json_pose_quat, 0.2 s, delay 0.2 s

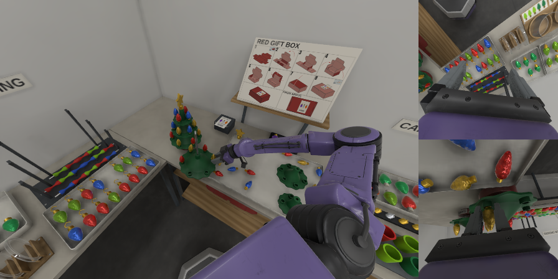R 507 -279 86, 50 48 -72, -69 72 1, 28. L 475 401 424, 0 0 -100, 21 98 0, 94. Base. Head -28 46. Camera 121 -38 709, 61 -33 -72, -47 -88 0
{"right": {"position": [0.507, -0.279, 0.086], "rotation": [0.345, -0.342, 0.862, 0.144], "gripper": 0.028}, "left": {"position": [0.475, 0.401, 0.424], "rotation": [0.001, -0.104, -0.995, 0.002], "gripper": 0.094}, "base": [0.000, 0.000, 0.000], "head": [-0.487, 0.803]}

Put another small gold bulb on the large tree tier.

{"right": {"position": [0.551, -0.286, 0.086], "rotation": [0.347, -0.342, 0.862, 0.142], "gripper": 0.023}, "head": [-0.487, 0.800]}
